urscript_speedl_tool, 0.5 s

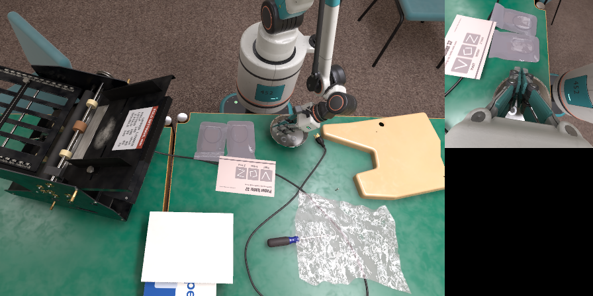R 230 991 596, -63 77 10, 15 -1 99, 1. Camera 1078, 1 89 46, 100 -1 0

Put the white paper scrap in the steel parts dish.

speedl(in_tool([-0.098, 0.043, 0.002, 0.08, -0.13, -0.06]), a=5)
rq_move(246)
